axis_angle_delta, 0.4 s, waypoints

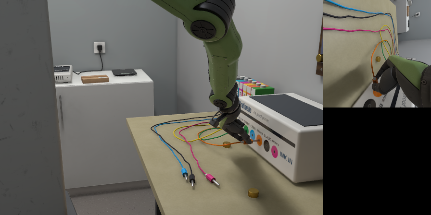R 168 -709 59, -26 -64 -72, 96 -8 -27, 4, tips 15 33 124, 16 60 125, 7 44 65, -10 42 58. Base. Camera -643 -54 461, 87 -40 -28, -42 -91 -1

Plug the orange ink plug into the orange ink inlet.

position: 0.0 -0.2 0.0; rotation: 0.03 0.76 -0.65 0.5; gripper: 0.0; thumb: 0.1 0.5 -0.1; index: 0.1 -0.6 -0.2; middle: 0.0 0.0 0.0; ring: 0.0 0.0 0.0
base: 0.0 0.0 0.0
